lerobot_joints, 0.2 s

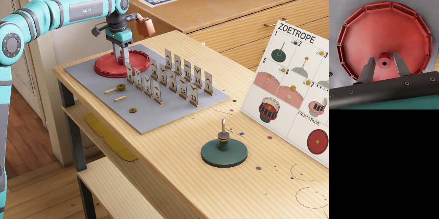R joints -37 18 84 0 77 21, 684 462 30, 0 0 -100, -26 97 0, 44. Camera 178 -1332 888, 30 81 -51, 92 -39 -8
{"j1.pos": -36.6, "j2.pos": 18.0, "j3.pos": 84.3, "j4.pos": -0.2, "j5.pos": 77.5, "j6.pos": 21.5, "grip.pos": 40}

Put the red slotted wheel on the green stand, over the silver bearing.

{"j1.pos": -36.6, "j2.pos": 18.1, "j3.pos": 84.3, "j4.pos": -0.2, "j5.pos": 77.5, "j6.pos": 21.5, "grip.pos": 7}
